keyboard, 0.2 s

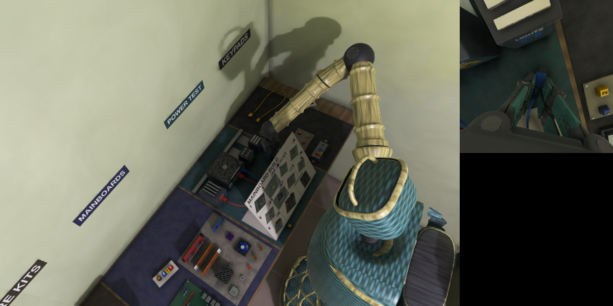R 49 1478 892, 0 100 0, 95 0 30, 16. Base. Camera 1513, -10 85 53, 99 11 0

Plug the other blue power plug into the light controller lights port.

> d1 r11 w6 q7 x15
